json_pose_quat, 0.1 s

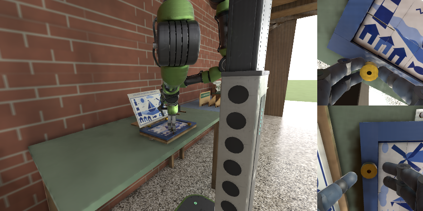R 401 -140 70, -1 0 -100, -100 -7 1, 36, tips 0 -27 145, 12 26 147, -12 26 147. L 212 40 64, 0 0 -100, 44 -90 0, 17, tips 0 18 145, 12 -16 146, -12 -16 146. Base. Camera -235 656 358, 65 -73 -21, -75 -66 -3
{"right": {"position": [0.401, -0.140, 0.070], "rotation": [0.003, 0.732, -0.681, -0.004], "gripper": 0.036, "thumb": [0.000, -0.027, 0.145], "index": [0.012, 0.026, 0.147], "middle": [-0.012, 0.026, 0.147]}, "left": {"position": [0.212, 0.040, 0.064], "rotation": [0.001, -0.974, -0.227, 0.000], "gripper": 0.017, "thumb": [0.000, 0.018, 0.145], "index": [0.012, -0.016, 0.146], "middle": [-0.012, -0.016, 0.146]}, "base": [0.000, 0.000, 0.000]}

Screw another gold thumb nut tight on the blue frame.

{"right": {"position": [0.403, -0.140, 0.069], "gripper": 0.037, "thumb": [0.000, -0.028, 0.145]}, "left": {"gripper": 0.002, "thumb": [0.000, 0.011, 0.143], "index": [0.012, -0.010, 0.144], "middle": [-0.012, -0.011, 0.144]}}
